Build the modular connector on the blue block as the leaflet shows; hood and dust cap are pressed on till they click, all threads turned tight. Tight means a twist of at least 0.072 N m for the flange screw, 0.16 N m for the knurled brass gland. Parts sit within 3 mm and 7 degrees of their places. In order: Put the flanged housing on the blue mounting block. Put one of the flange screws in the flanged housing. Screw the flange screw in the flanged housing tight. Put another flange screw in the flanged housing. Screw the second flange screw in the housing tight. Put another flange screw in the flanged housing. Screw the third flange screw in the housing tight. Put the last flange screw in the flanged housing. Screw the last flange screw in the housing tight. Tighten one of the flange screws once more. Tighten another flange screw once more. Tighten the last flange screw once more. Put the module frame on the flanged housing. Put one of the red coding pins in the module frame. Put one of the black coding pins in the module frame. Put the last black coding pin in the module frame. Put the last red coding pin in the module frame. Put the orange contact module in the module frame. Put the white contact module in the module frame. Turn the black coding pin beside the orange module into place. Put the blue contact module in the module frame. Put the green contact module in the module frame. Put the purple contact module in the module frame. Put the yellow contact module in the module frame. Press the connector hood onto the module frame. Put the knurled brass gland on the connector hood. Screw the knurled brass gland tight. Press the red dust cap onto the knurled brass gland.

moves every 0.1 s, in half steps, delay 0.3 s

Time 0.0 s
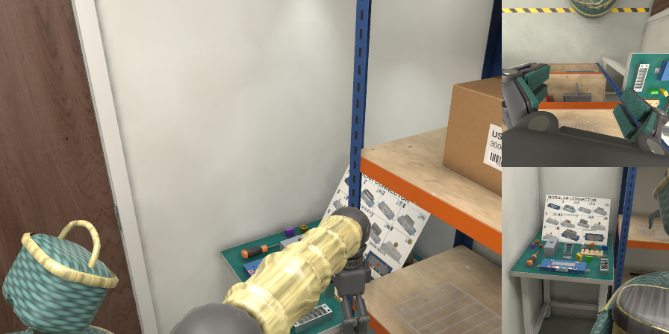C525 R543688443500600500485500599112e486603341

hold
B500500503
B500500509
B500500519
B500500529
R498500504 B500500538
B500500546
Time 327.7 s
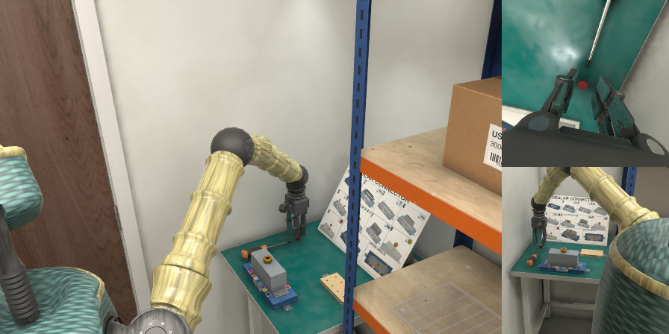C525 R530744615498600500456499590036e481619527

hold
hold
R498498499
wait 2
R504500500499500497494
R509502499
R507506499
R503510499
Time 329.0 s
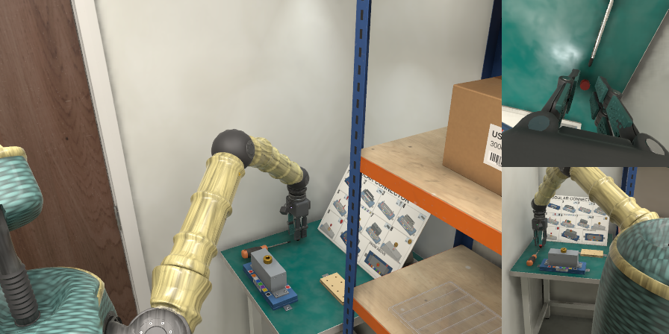C525 R531746614499600500456500590030e481621528

hold
hold
hold
R500498500500500500470
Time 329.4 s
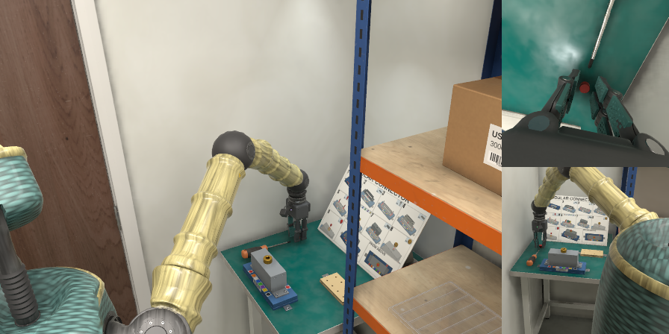C525 R531748614499600500456500590030e481622528

hold
hold
hold
hold
hold
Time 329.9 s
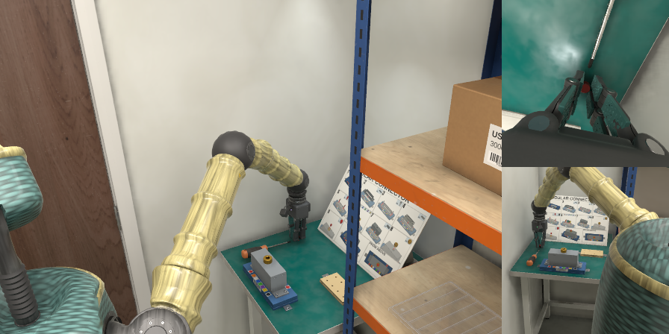C525 R531748614499600500456500590014e482622528

R499482497
R496464494
R486448477
R478444454
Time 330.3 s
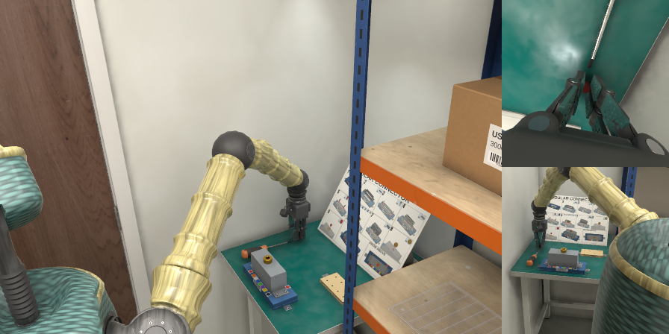C525 R531748614499600500456500590013e481622528

R469446435
R462452421
R460454416e465418450
R460454416
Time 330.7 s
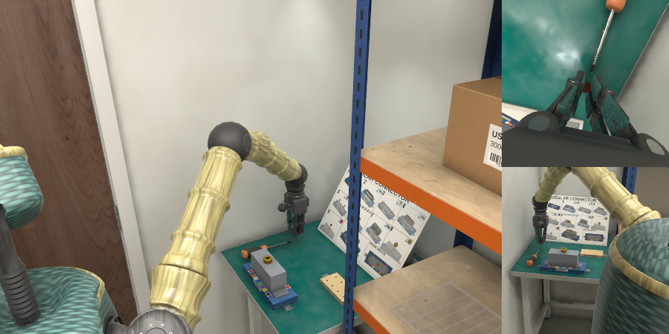C525 R528737608499600500456499590013e478608521

R458454415
R460456414
R460454416
R458454415
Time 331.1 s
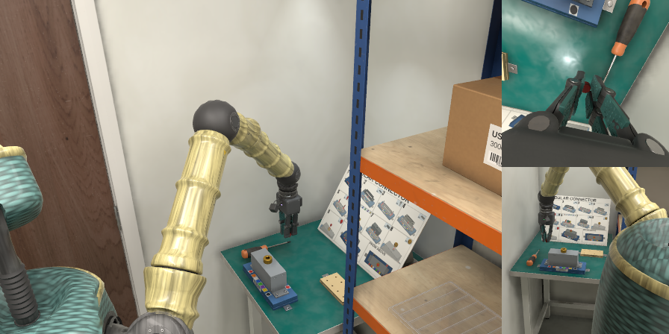C525 R520729592499600501456499590013e473594512

R458456415499500502500
R460456416
R460458416
R460470420
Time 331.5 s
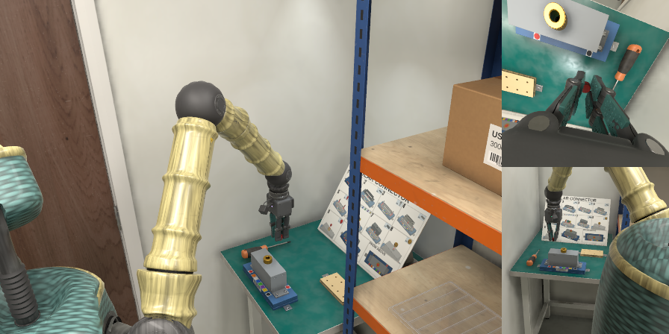C525 R512719573499600501456499590013e466579498

R470502442
R484530467
R494540489
R499532497
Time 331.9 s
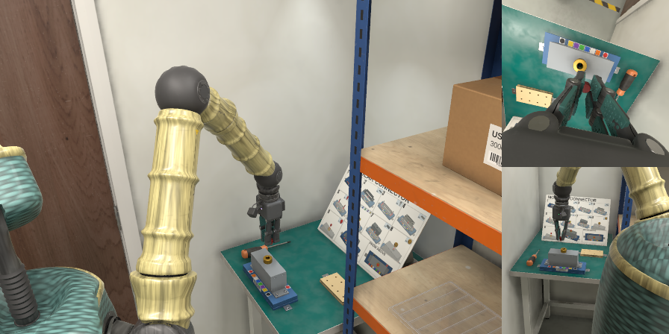C525 R502711553499600501456499590013e459566482

R499516497
R498506499
hold
hold
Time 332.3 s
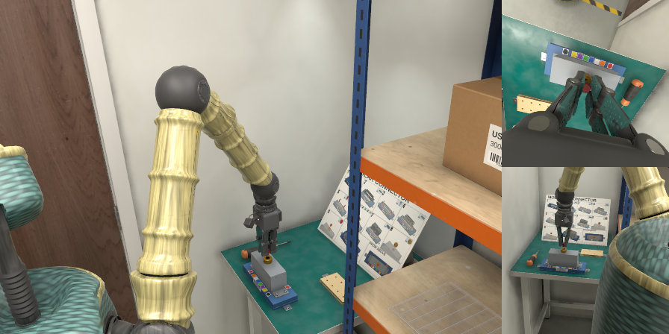C525 R501718551498600500456499590013e460568485

hold
hold
R500500500
R500506500
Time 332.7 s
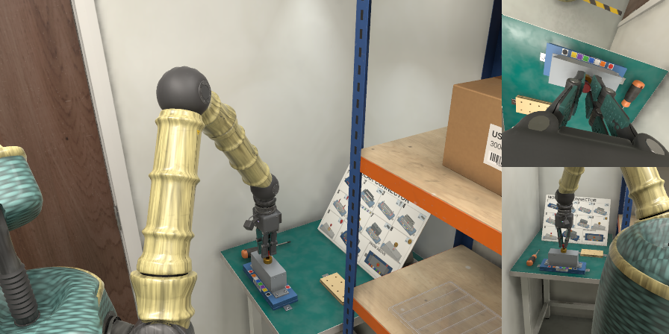C525 R501719551499600500456499590013e461568485

R501510498
R501512498
R500510500
R500510500
R498512499
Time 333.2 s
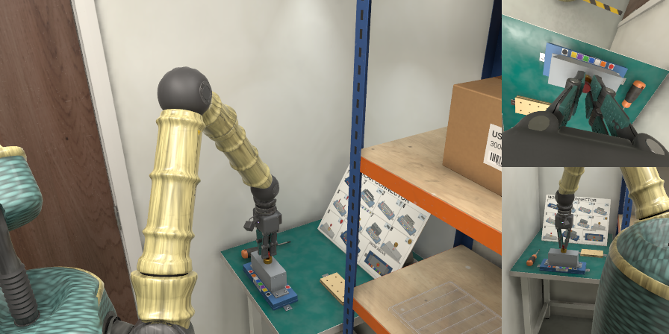C525 R501720551499600500456499590013e461569486

R498510499
R498506499
hold
R499504497498500499500
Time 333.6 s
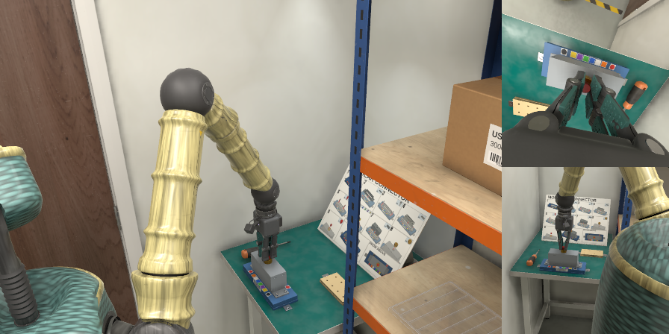C525 R501722551499600500456499590013e462570487

hold
hold
R499502497500500500517
R499500497
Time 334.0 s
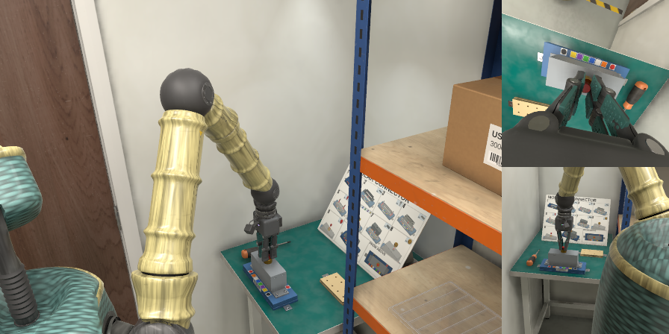C525 R501722551499600500456499590013e461570488

hold
hold
hold
R500498500
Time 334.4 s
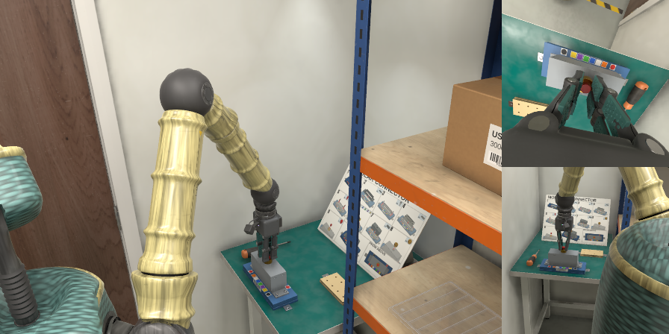C525 R501722551499600500456499590027e462570488

hold
hold
R500482500500500500540
R498464499500500500540
R496444498500500500540
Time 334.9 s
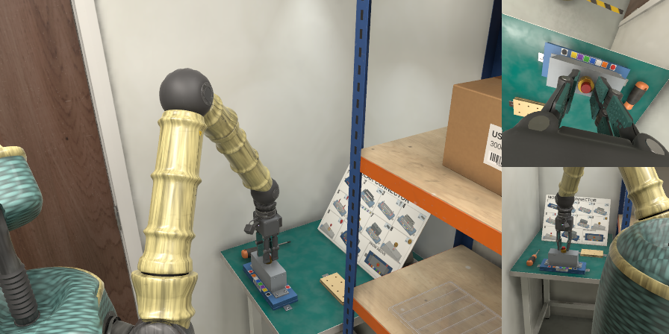C525 R501722551499600500456499590030e461570488

R493430497500500500524
R480420491
R464422483
R457438479
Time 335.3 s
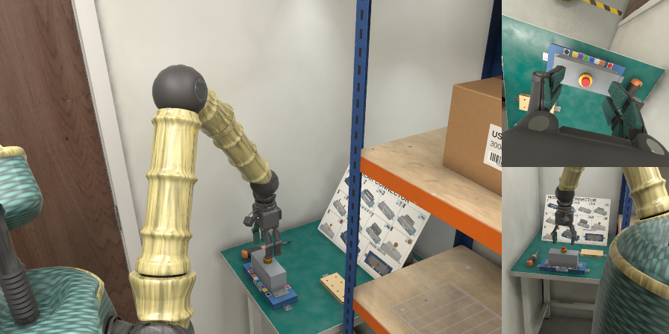C525 R501711550499600500456499590080e457565481

R458456480
R471474488
R482484492
R492492494
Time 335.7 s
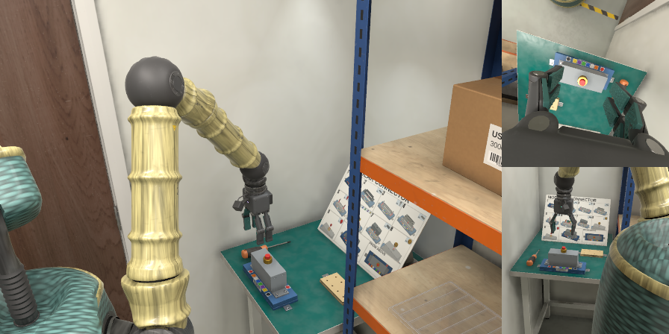C525 R493698547499600501456499590080e449560471

R496498498
hold
R500500500
hold
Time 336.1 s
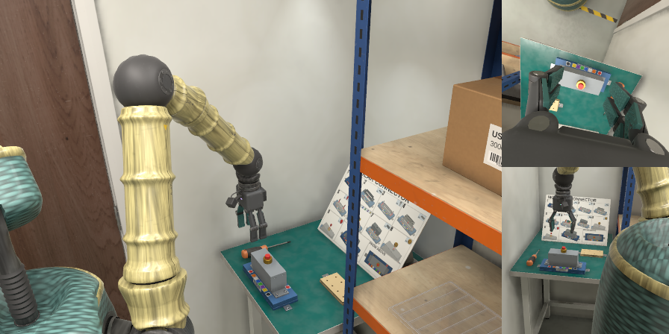C525 R490695545499600500456499590080e445558467

hold
hold
hold
hold
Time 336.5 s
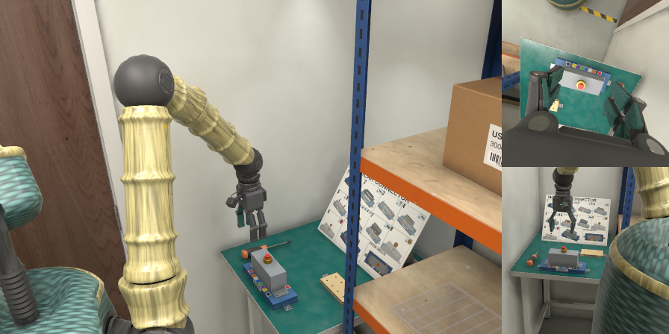C525 R490695545499600500456499590080e445558467

hold
hold
hold
hold
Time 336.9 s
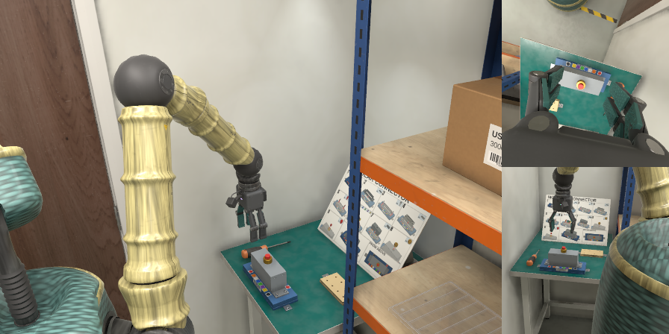C525 R490695545499600500456499590080e445558467

hold
hold
hold
hold
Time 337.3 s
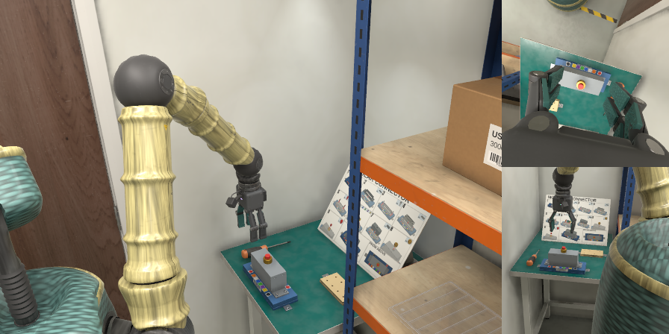C525 R490695545499600500456499590080e445558467

done
